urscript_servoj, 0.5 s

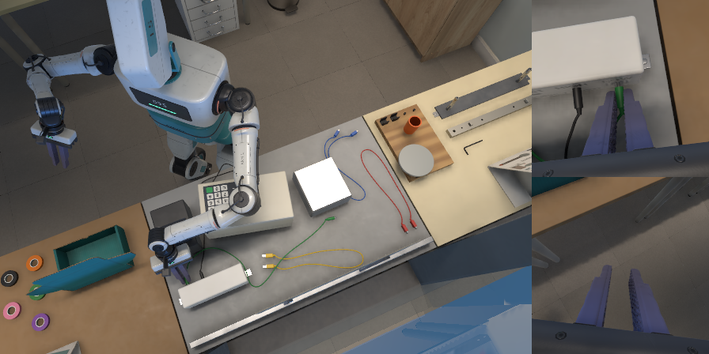R joints 38 68 -23 137 -115 104 40, 409 -332 210, 42 -11 -90, 13 -98 18, 24. L joints 82 28 -98 78 -120 80 -79, 606 231 57, 30 29 -91, 71 -71 0, 10. Torso joints 360. Base. Camera 594 564 1458, -31 -14 -94, -38 93 -1
servoj([0.6629, 1.1946, -0.3946, 2.3915, -2.0015, 1.8199, 0.6956]) # right
rq_move(207) # right
servoj([1.4241, 0.4890, -1.7082, 1.3602, -2.0940, 1.4041, -1.3814]) # left
rq_move(235) # left
set_torso([0.360])
set_base([0.000, 0.000, 0.0000])

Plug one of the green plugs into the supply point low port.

servoj([0.6690, 1.1874, -0.4001, 2.3884, -2.0049, 1.8260, 0.6949]) # right
servoj([1.4234, 0.4899, -1.7067, 1.3100, -2.0926, 1.3805, -1.4243]) # left
rq_move(255) # left
set_base([0.000, 0.000, 0.0001])
